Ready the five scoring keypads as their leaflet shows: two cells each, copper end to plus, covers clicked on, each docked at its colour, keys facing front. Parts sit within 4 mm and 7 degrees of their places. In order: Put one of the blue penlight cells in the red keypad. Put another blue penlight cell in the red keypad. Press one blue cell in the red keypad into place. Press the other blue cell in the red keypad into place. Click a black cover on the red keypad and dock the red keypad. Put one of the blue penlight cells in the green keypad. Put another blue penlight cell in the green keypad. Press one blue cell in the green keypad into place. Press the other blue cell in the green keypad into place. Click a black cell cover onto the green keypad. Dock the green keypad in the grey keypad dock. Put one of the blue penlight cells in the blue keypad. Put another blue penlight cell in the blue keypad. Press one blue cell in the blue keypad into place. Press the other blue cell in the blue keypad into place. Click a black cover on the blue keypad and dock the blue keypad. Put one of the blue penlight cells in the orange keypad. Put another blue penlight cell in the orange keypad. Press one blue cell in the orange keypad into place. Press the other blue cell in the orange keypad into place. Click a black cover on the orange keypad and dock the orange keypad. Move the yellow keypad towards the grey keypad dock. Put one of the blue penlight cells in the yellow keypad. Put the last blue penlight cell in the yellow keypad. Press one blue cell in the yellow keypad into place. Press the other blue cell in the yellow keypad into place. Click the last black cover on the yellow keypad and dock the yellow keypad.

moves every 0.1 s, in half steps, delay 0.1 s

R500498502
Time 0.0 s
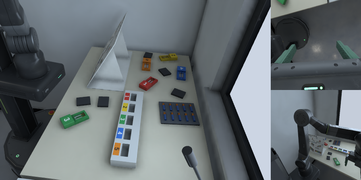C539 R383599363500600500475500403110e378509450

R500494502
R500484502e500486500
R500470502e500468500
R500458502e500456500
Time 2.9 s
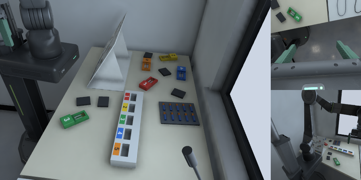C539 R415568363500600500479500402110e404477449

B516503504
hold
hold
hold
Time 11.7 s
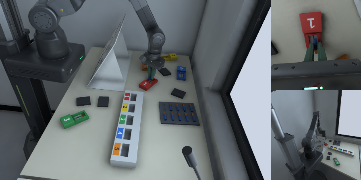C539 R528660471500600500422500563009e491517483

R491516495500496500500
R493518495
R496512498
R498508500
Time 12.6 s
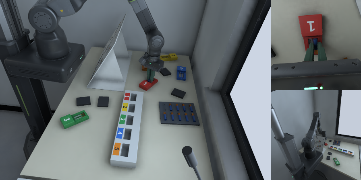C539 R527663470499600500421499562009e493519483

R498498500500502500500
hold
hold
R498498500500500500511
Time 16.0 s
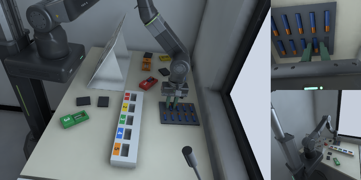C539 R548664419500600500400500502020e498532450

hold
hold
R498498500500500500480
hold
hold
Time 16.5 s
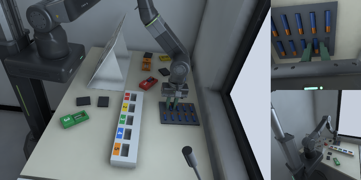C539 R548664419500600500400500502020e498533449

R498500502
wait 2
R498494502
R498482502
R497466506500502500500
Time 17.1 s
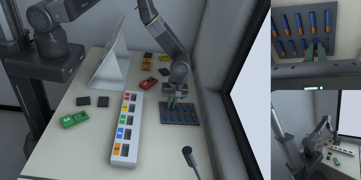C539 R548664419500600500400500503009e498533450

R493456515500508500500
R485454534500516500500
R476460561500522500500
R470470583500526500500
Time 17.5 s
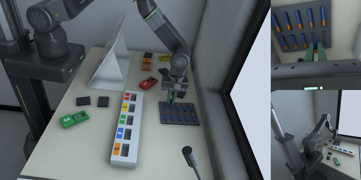C539 R547656423500600500400500509009e495526452

R465484596500532500500
R461494602502534502500
R462498604502534500500
R461500600500534500500
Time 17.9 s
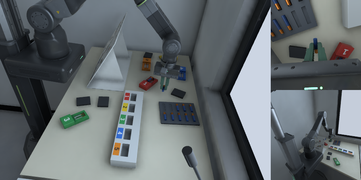C539 R540652442500600500405500531009e491518464

R463502594500534500500
R468510581502532500500
R476518565502528500500
R484524542500520500500
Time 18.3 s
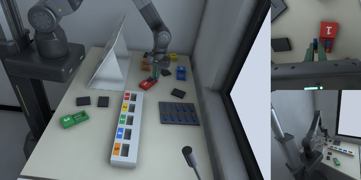C539 R532653462500600500415500553009e489514477

R490524521500514500500
R495518509500510500500
hold
hold
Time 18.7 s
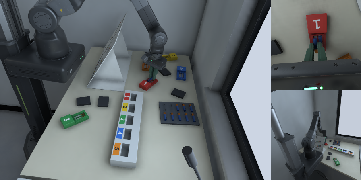C539 R530658468500600500422500563009e491517481

R498498498
hold
hold
R498504498
R498510498502498500500
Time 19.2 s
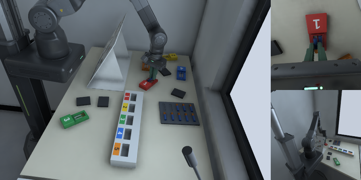C539 R530659469500600500422500563009e491517482

R498516500
R498516500
R498512500
R498510500
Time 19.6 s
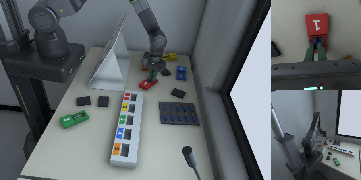C539 R530662468500600501422499562009e493519481

R498508500
hold
R498502500
R498498500
R498496500
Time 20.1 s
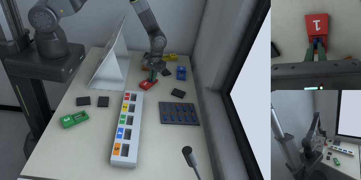C539 R530662468500600501422499562009e493520481

hold
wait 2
R498498498500500500511
hold
hold
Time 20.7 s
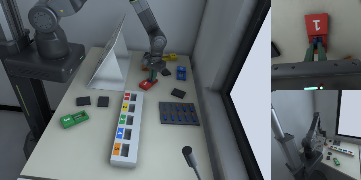C539 R530662468500600501422500562009e493519481

hold
R498494502
R498486502
R493486507
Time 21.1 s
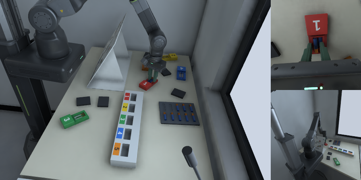C539 R530661469500600501422500562020e492519481

R483494512
R481502514
R489508507
R496514500
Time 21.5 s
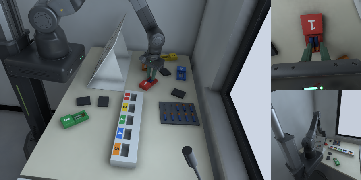C539 R528660471500600500422500562020e491517483

R498516498
R498512500
R498508500
hold
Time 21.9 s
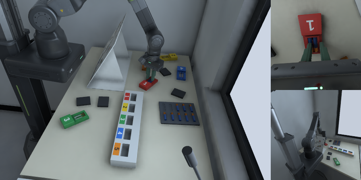C539 R528662471500600500422500562020e492519483

hold
R498490500500500500540
R498472500500498500540
R505462506496490498540
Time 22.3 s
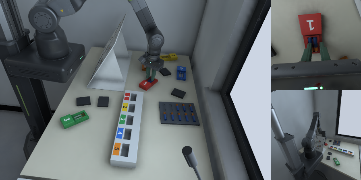C539 R528661471500600500422500562020e492518483

R511464511492480497540
R524474524488470497522
R537482535484460496500
R546490544478450496500
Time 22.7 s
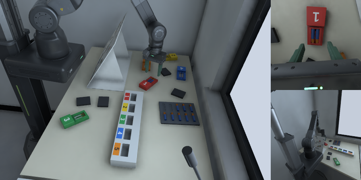C539 R532654475503600493412506548061e488514487

R549494548474446496500
R551498549472444499500
R551502549470442501500
R549506546470444505500
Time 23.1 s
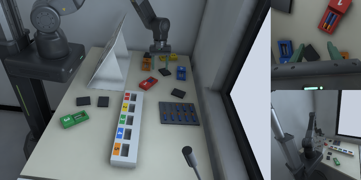C539 R543653485510597476401512507061e489518498

R544512540471448507500
R533520529474454506500
R522524518478462506500
R511520507484474504500
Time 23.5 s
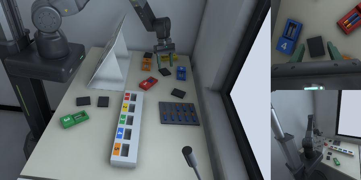C539 R551657493516591462405504469061e491526508

R504516502488484503500
R498508500494492503500
hold
hold
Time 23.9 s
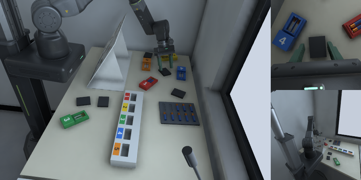C539 R552660494519588457409499459061e493531511

hold
hold
hold
R498498496
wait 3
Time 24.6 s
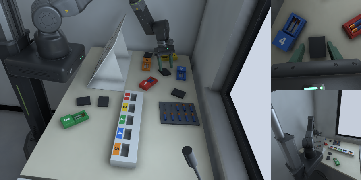C539 R552660493519588457409499459061e493531511

R494510497
R492520497
R494522497
R496518498
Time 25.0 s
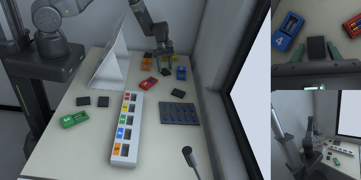C539 R551663493519588457409499459061e494532511

R498512498
hold
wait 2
R498498498500498500460
R498498500500498500460
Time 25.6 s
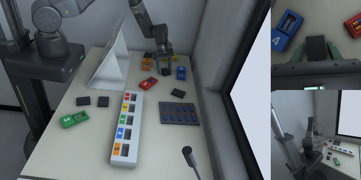C539 R551665493519588457409499459061e495535511

R498498500500500498460
R498498498500500498460
R498498498500500500490
R498498498500500500490
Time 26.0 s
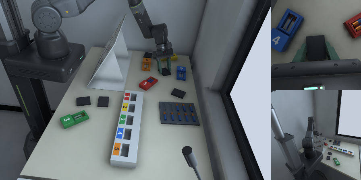C539 R551665493519588457409500458050e495534511

R498492500500500500490
R498480498
R498466498502506500500
R496456496504518500500
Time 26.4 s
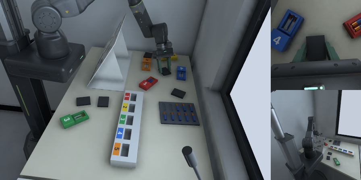C539 R551663493519588457409500459049e494533511

R487450489506532501500
R474444476506546501500
R458456458506558501500
R444482439504566502500
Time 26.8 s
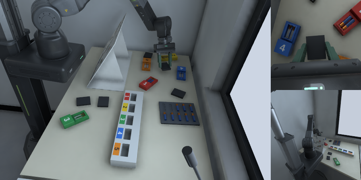C539 R549653491510590457402501479049e491526508

R437506430502572504500
R437516434498572504500
R444518443494566505500
R453518454492556503500
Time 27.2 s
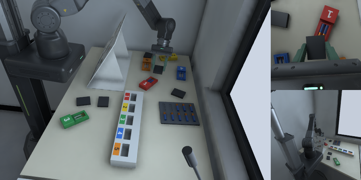C539 R537653477487591460405499530049e492524500

R465514465494544503500
R476508476494530503500
R485504485496518500500
hold
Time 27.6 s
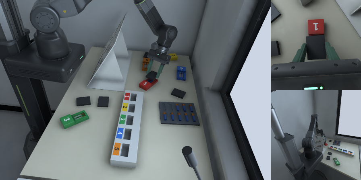C539 R529656470472588463420499560049e496527495

hold
R498498498
hold
R498502498
R498510498500498500500
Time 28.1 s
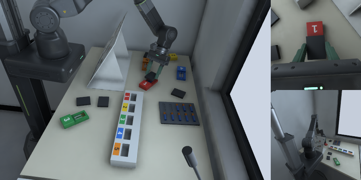C539 R528656469471588463422500563049e496527495

R498516498
R498518498
R498518498
R498516498
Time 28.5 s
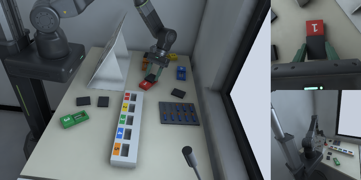C539 R528660469471588463421500562049e497529495

R498512498
R498512496
R496514496
R496514496
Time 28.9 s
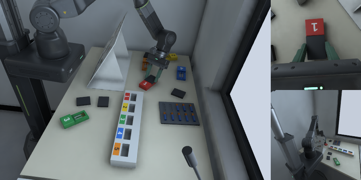C539 R528662469471588463421500562049e498531495

R496510496
R498504498
R498494498
R498484498
R498472498
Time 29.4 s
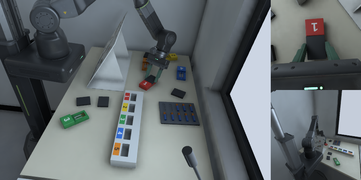C539 R528661469471588463421500562049e498531495

R496466498
R498474500
R498486500
hold
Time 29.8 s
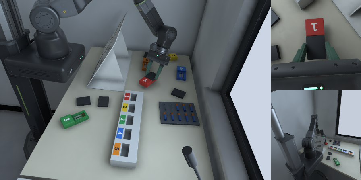C539 R528656469471588463421500562049e496527495

R498498498
hold
R498492498502496504500
R496484498509488511500
R492474497516478521500
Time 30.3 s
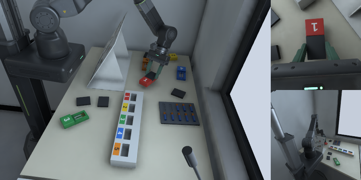C539 R528656468470588463421499561049e496526494

R485464491521470528500
R478458484525462534500
R471454475534456539500
R467456465540454542500
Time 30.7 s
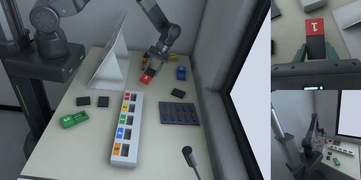C539 R525649467461587469412475541049e494523491

R466462455542454540500
R469468451544454538500
R471472449548454538500
R473476446552456535500
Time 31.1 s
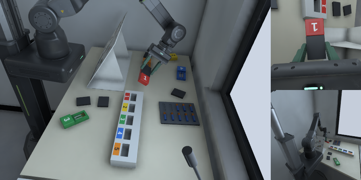C539 R519641458445581479418443498049e494521482

R475478444553458533500
R476478442555460531500
R477480444557462529500
R477482444559462529500
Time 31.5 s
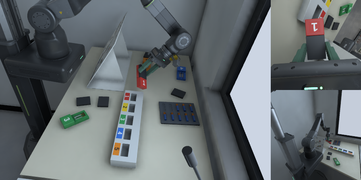C539 R514636446431572489441436450049e496524471

R479480444563464526500
R479484446565468524500
R479490448564470520500
R482498456560474516500
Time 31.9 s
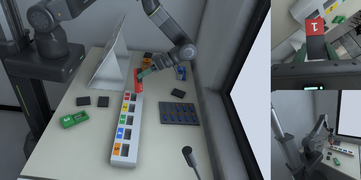C539 R510632434420560501469460414049e499530459

R487508467551480513500
R490514481539486510500
R493514491529490507500
R496508498516494504500
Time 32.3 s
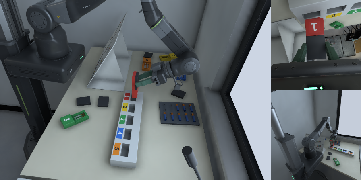C539 R507634427413549509486494401049e501538452

R498504500506496501500
hold
R498498500500500500500
hold
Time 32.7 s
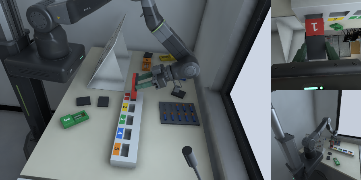C539 R507635426412547510489501401049e502540451

R498502502
R496508502
R496512502
R496514502
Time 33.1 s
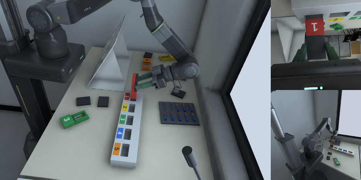C539 R506636427412546510489501401049e502541451

R498520502
R498526500
R498528500
R498524500
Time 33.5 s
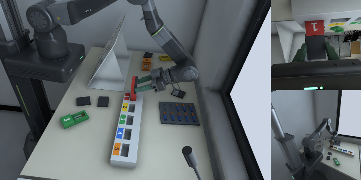C539 R506641427412546510489501401049e504544450

R498520500
R498514500
hold
R498502502
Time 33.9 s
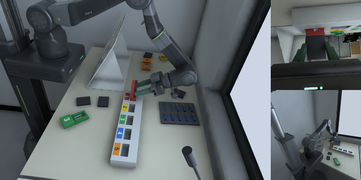C539 R506645427412546510489501401049e505548450

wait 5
R498498502
hold
hold
hold
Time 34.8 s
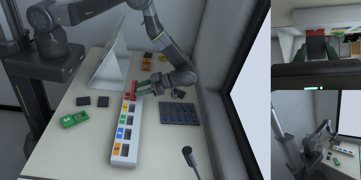C539 R506646427412546510489501401049e505548450

R498498500500500500510
R498498500500500500509
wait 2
R504492502500500498500
R514480499499500494500
